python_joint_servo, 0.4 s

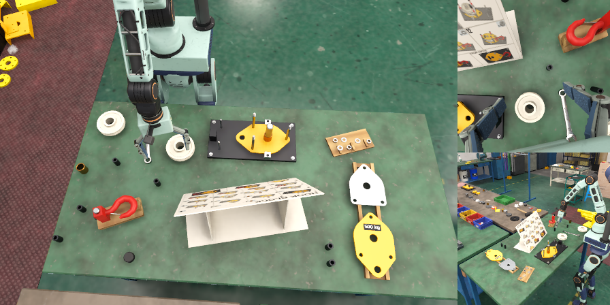R joints -7 20 -2 125 7 25 -17, 458 50 139, 17 6 -98, 28 -96 -1, 132. Torso joints 433. Base. Camera 919 313 1096, -44 -4 -90, -6 100 -2
arm.servo_j([-0.125, 0.352, -0.037, 2.188, 0.124, 0.431, -0.302])
arm.gripper.move(0.132)
torso.move(0.433)
base.move(0.000, 0.000, 0.000)

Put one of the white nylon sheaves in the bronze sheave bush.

arm.servo_j([0.093, 0.333, -0.046, 2.251, 0.139, 0.457, -0.519])
